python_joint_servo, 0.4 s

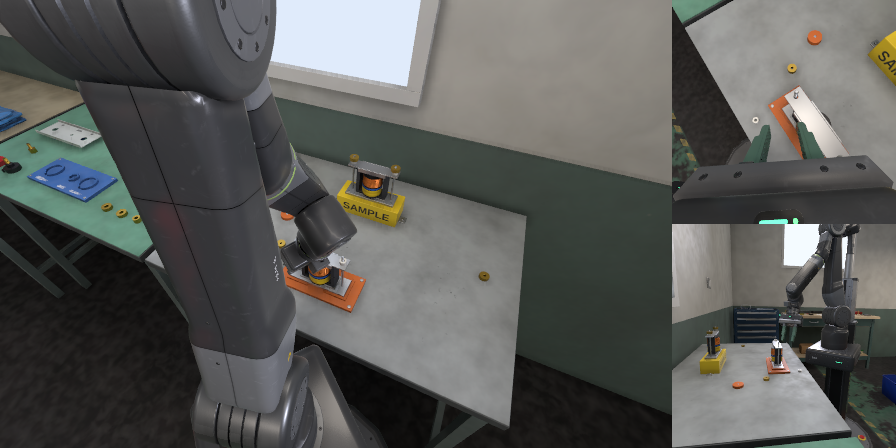R joints 39 16 123 48 29 92, 318 -161 940, 47 8 -88, 16 -99 0, 38. Torso joints 466. Base. Head -27 47. Camera -99 -37 1508, 61 -31 -73, -45 -89 0
arm.servo_j([0.675, 0.280, 2.155, 0.833, 0.502, 1.600])
arm.gripper.move(0.038)
torso.move(0.466)
base.move(0.000, 0.000, 0.000)
head.move(-0.470, 0.815)

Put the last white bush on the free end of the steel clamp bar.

arm.servo_j([0.448, 0.468, 2.177, 1.059, 0.374, 1.328])
head.move(-0.467, 0.814)
